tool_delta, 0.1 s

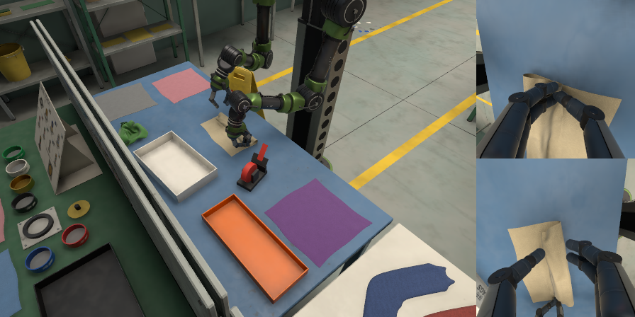R -106 850 1191, 1 100 0, 84 -1 54, 31, tips 0 -25 146, 12 24 147, -12 24 147. L -1 923 983, 30 93 23, -72 38 -58, 0, tips 0 4 146, 12 -4 147, -12 -3 147. Base. Camera 944, -2 72 69, 100 3 0

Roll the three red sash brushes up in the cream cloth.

R493500503503500499506t500497500i500502500m500504500 L500500500t500483491i500514493m500514493 B500500500
